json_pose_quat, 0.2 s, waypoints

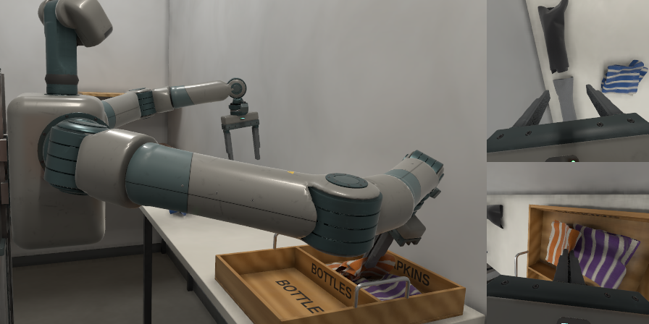R 687 -239 68, -1 48 -88, 1 -88 -48, 3. L 688 489 190, 17 1 -99, -99 0 -17, 93. Base. Camera 10 -1048 445, 40 90 -16, 92 -40 4
{"right": {"position": [0.687, -0.239, 0.068], "rotation": [0.247, -0.969, -0.005, 0.003], "gripper": 0.003}, "left": {"position": [0.688, 0.489, 0.190], "rotation": [0.061, -0.706, 0.704, -0.057], "gripper": 0.093}, "base": [0.000, 0.000, 0.000]}

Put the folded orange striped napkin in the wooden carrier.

{"right": {"position": [0.687, -0.245, 0.063], "rotation": [0.258, -0.966, -0.003, 0.001], "gripper": 0.000}, "base": [0.000, 0.000, -0.001]}
